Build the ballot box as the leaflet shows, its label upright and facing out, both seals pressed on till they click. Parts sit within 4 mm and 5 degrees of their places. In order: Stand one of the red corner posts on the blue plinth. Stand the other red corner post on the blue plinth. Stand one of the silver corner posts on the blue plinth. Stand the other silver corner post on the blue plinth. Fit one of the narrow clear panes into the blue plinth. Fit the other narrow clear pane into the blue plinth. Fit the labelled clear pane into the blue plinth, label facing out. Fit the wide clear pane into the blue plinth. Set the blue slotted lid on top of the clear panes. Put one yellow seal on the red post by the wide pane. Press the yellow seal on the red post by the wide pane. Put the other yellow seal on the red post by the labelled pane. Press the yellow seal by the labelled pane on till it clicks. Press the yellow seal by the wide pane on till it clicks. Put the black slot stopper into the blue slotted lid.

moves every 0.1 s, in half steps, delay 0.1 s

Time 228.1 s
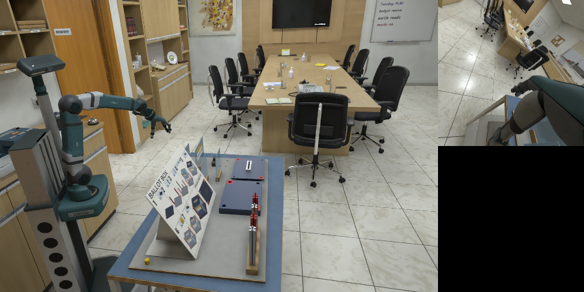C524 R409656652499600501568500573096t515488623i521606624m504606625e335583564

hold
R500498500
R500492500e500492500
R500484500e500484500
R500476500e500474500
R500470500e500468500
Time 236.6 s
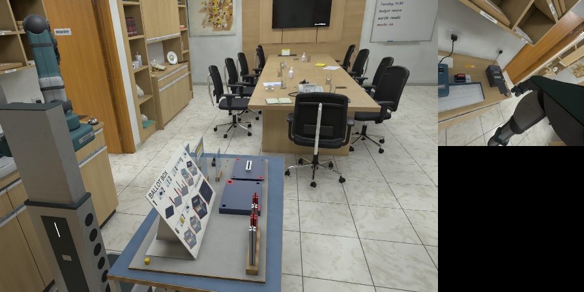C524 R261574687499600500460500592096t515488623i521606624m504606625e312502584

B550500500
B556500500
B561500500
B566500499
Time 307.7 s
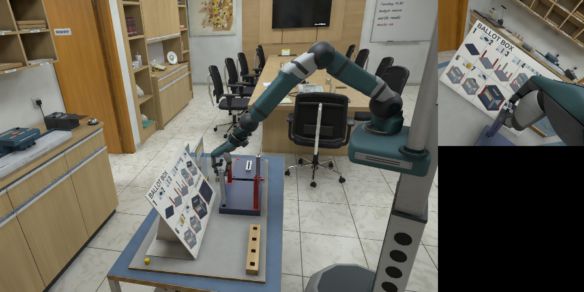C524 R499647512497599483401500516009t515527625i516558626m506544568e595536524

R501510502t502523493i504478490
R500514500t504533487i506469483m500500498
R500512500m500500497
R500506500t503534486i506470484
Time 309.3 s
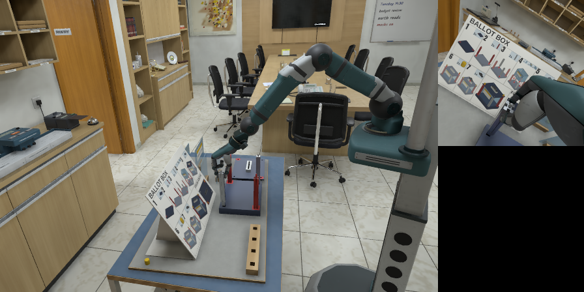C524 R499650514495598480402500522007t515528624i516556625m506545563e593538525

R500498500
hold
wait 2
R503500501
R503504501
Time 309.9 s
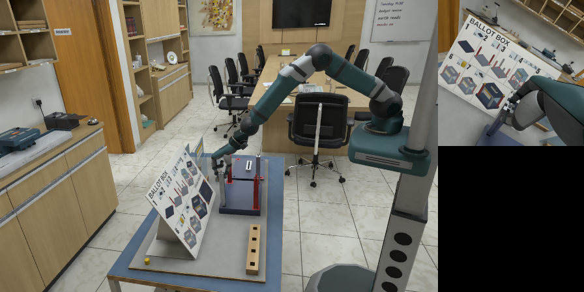C524 R499650514495598480403500522007t515528624i516556625m506545563e593538525

R500506500
R500508500
R500508500
R500506500
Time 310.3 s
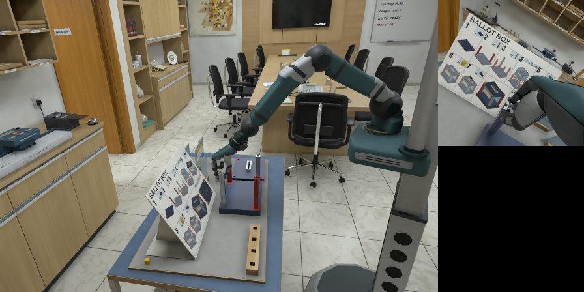C524 R499652514495598480403500522007t515528624i516556625m506545563e593539525

hold
hold
hold
R504502509502500499500
R507506517
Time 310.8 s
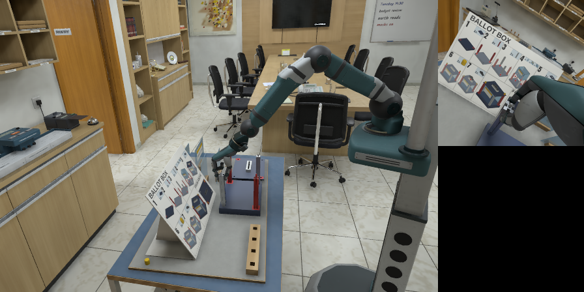C524 R499653514495598480403500522007t515528624i516556625m506545563e592540524

R507510517502500499500
R503514512
R500516506
R502516504t506533486m500501499
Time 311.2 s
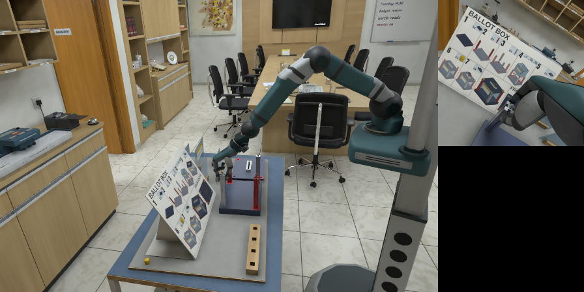C524 R500655517496598481403500522007t515528624i516556625m506545563e592540526

R501510502
hold
R501504502
hold
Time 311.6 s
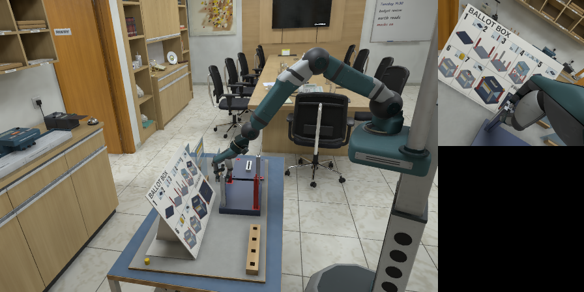C524 R500657517495598481403500522007t516529624i517556625m506546563e591542526

Rt503525491i504477489
Rt501509498i501492497
Rt500499500i500501500
Rt500497500i500503500
Rt500495500i499505500
Rt500487499i499518499m500498504
Rt500489500m500497505
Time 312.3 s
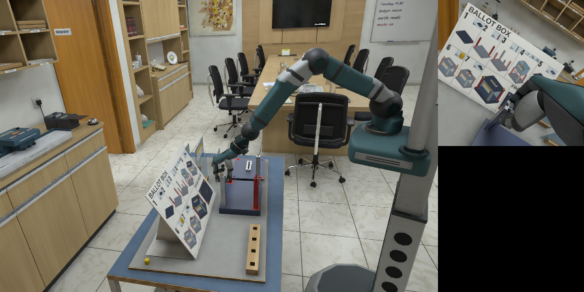C524 R500657517496598481403500522012t516525624i516560626m506546563e591542526

Rt500497500i500510500m500499505
Rm500500506
Rt500504500m500500506
R500496500m500500505
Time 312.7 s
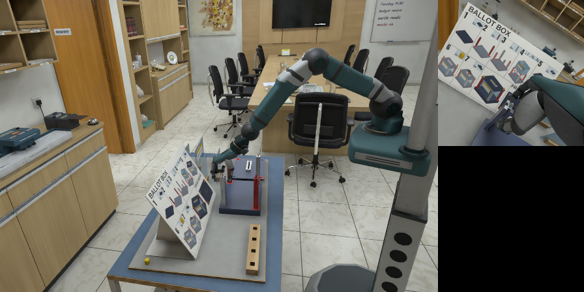C524 R500657517496598481403500522027t516517624i516575625m506543569e591542526

R500476500t499501500
R500452500
R502428499
R505418507m500500501
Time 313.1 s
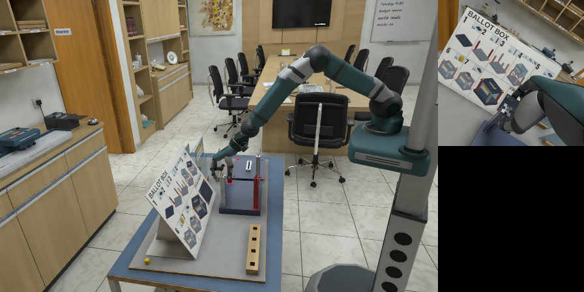C524 R500652517496598481403500522024t515519624i516574625m506543574e593539526

R513434538506498500500
R523460571513498499500
R528484590514498498500
R532494599516496498500
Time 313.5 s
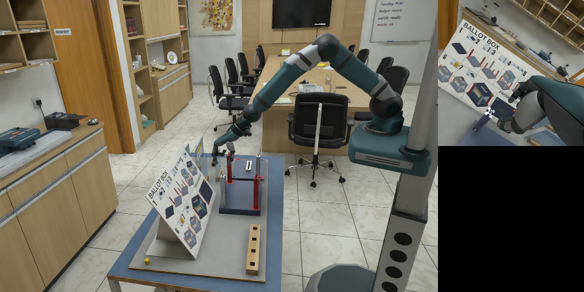C524 R502639525496599485402499521024t515519624i516574625m506543574e600530529

R534498603516496498500
R536502604516498496500
R536500604516498496500
R536500602517496495500
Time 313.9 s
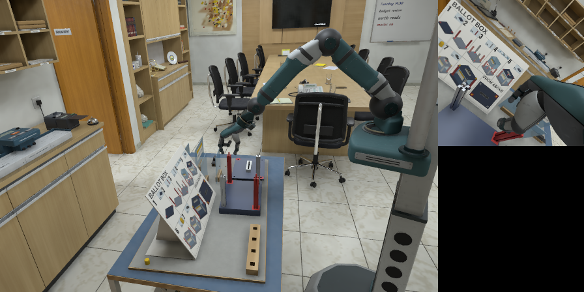C524 R510638546498600497402498519024t515519624i516574625m506543574e604526537

R536500598516496496500
R532498588514498497500
R526498569511498495500
R520500548507498497500
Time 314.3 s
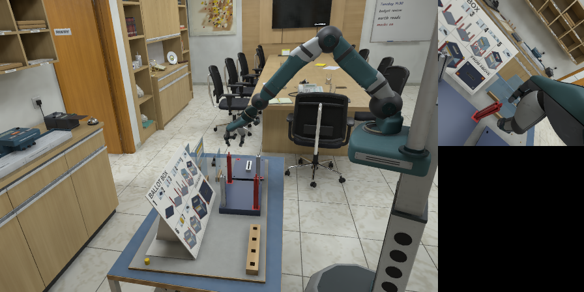C524 R517638566500600508401499517024t515519624i516574625m506543574e607525544

R511500526504500498500
hold
R500500504
hold
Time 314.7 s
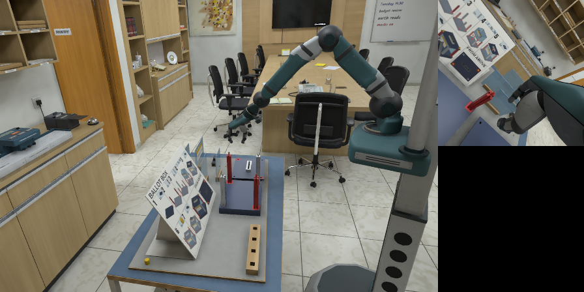C524 R519638573502599512401500516024t515519624i516574625m506543574e608524546

B501500500
B509500500
B524500500
B539500500
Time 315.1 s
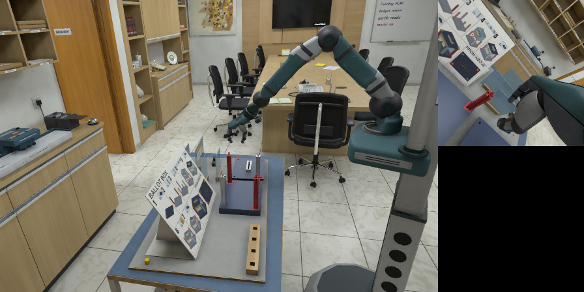C524 R519638573502599512401500516024t515519624i516574625m506543574e607524547

R493506505 B549500500
B552500500
B547500500
B536500500
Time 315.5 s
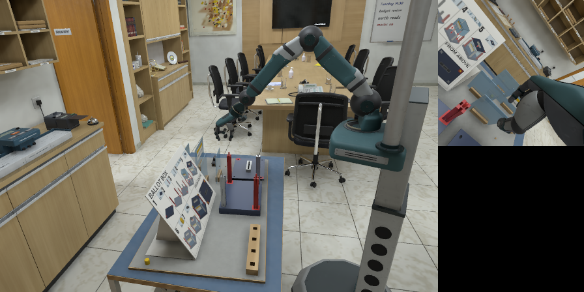C524 R502638585502599512401500516024t515519624i516574625m506543574e591524557

B521500500
hold
hold
hold
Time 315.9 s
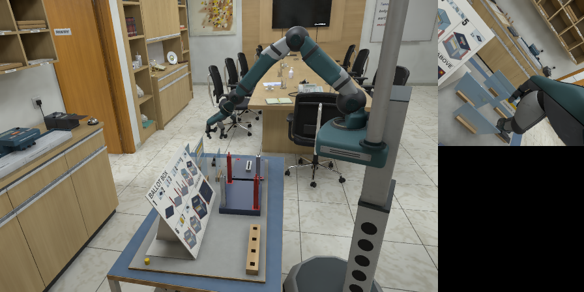C524 R493638590502599511401500516024t515519624i516574625m506543574e582524563

hold
hold
R499516498
R500534494
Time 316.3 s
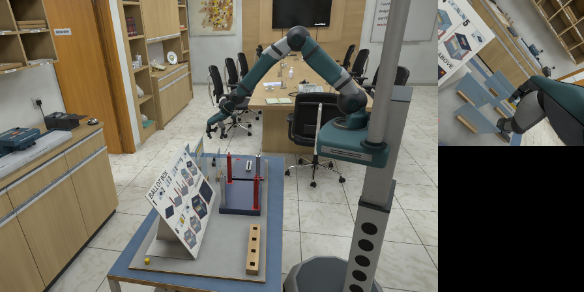C524 R494638590502599512401500516024t515519624i516574625m506543574e582524563

R498552494
R497558497
R499548498500500500500
R499532498
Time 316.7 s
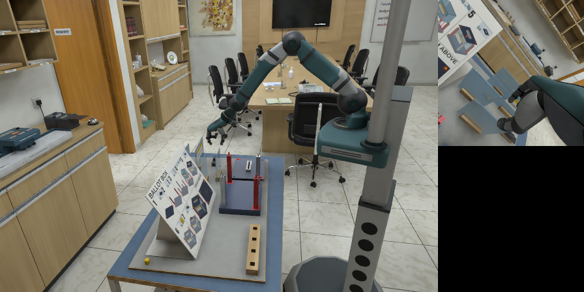C524 R493648589502599511401500516024t515519624i516574625m506543574e578529564

R499516498500500500500
R500506500
hold
hold
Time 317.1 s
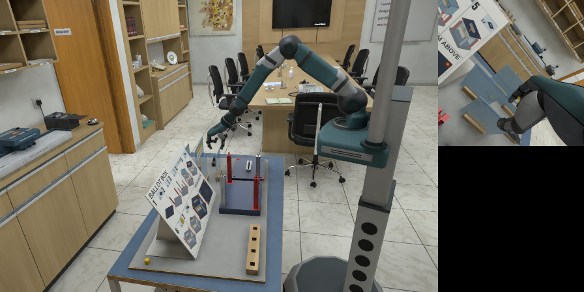C524 R493652589502599511401500516024t515519624i516574625m506543574e575532565

hold
R501514502
R501530502
R502540504
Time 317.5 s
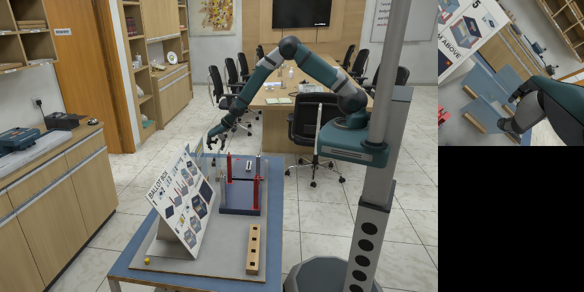C524 R494655589502599511401500516024t515519624i516574625m506543574e575533565

R503542503
R503536503
R503528503
R501514502
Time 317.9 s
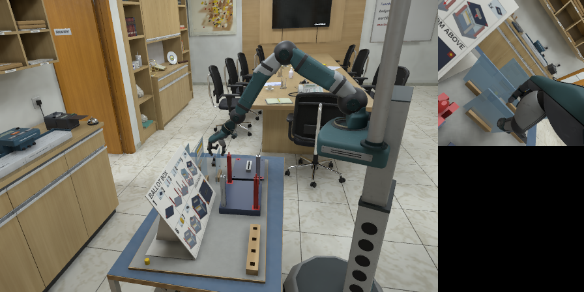C524 R494663590502599511401500516024t515519624i516574625m506543574e571538566

hold
hold
hold
Rt500505500i499495500
hold
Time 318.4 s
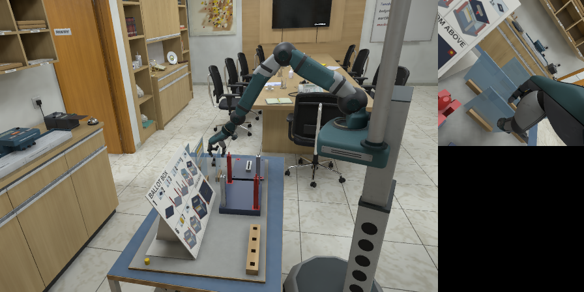C524 R494664590502599511401500516024t515519624i516574625m506543574e570539567

Ri500495500
Rt500504500i500494500
Rt500504500i500494500
Rt500504500i500494500
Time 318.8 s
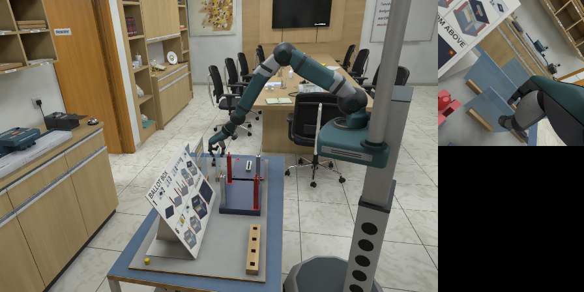C524 R494664590502599511401500516015t515525624i515567626m506543574e570539567

Rt500504500i500494500
Rt500504500i501494500
Rt500504500i501494500
Rt500504500i501494500
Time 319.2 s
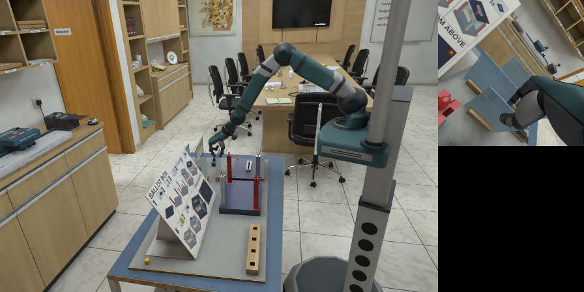C524 R494664590502599511401500516007t515530624i516560626m506543574e570539567

Rt500504500i501494500
Rt500505500i501494500
Rt500505500i501495499
Rt500505500i500496499
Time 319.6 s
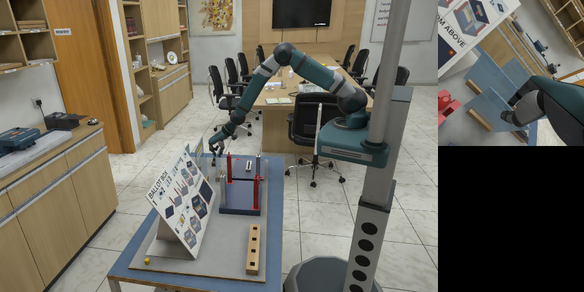C524 R494664590502599511401500516000t515535624i517553626m506543574e570539567

R500488500t500505500
R500468500t500503499i500496499m500500499
R500454500t500506497i501491497m500500497
R503454501t501509496i502487495
